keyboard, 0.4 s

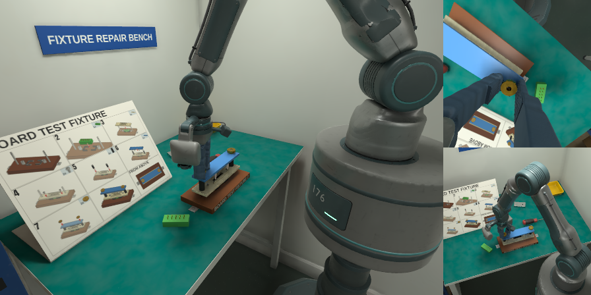R -62 372 607, -1 100 0, -22 0 -97, 28. Base. Camera 483, 0 43 90, 100 0 0

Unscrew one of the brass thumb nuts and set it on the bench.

> d11 w6 q49 x3
